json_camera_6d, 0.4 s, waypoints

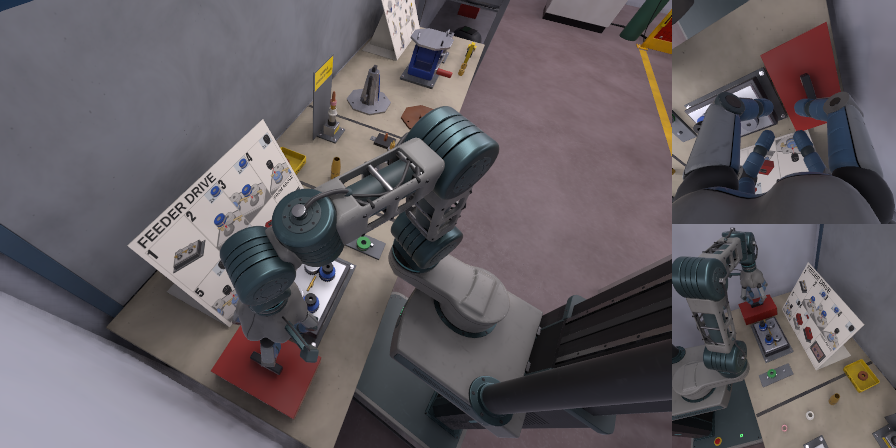R -110 196 567, -7 57 82, -100 -9 -2, 46, tips 0 -33 157, 32 0 157, 0 33 157, -33 0 157. Base. Camera 1529, 7 -57 -82
{"arm": {"position": [-0.110, 0.196, 0.567], "rotation": [-0.060, 0.820, -0.569, -0.996, -0.089, -0.022], "gripper": 0.046, "thumb": [0.000, -0.033, 0.157], "index": [0.032, 0.000, 0.157], "middle": [0.000, 0.033, 0.157], "ring": [-0.033, 0.000, 0.157]}, "base": [0.000, 0.000, 0.000]}

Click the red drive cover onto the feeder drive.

{"arm": {"position": [-0.130, 0.227, 0.552], "rotation": [0.234, 0.810, -0.537, -0.970, 0.155, -0.190], "gripper": 0.046, "thumb": [0.000, -0.032, 0.157], "index": [0.032, 0.000, 0.157], "middle": [0.000, 0.032, 0.157], "ring": [-0.033, 0.000, 0.157]}, "base": [0.000, 0.000, 0.000]}
